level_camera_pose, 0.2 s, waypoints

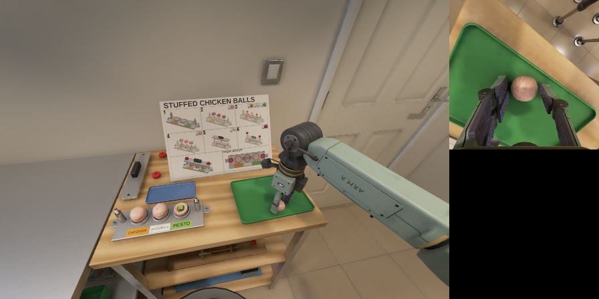R 178 450 313, 0 100 0, -68 0 -73, 50. Base. Camera 476, 0 60 80, 100 0 0
R544613328500600500432500427050 B500500500

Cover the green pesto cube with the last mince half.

R544613328500600500432500427039
